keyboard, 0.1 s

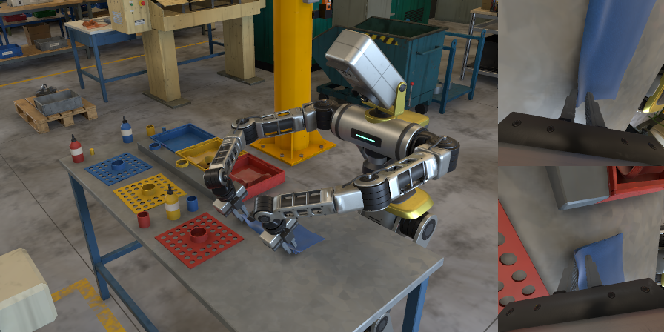R -57 882 1288, 36 88 30, 68 -47 56, 17. L 93 880 1106, 36 88 30, 68 -47 56, 17. Base. Camera 904, -2 47 88, 100 4 0

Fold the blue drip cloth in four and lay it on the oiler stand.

R> a3 r3 s2 L> a2 r3 s2
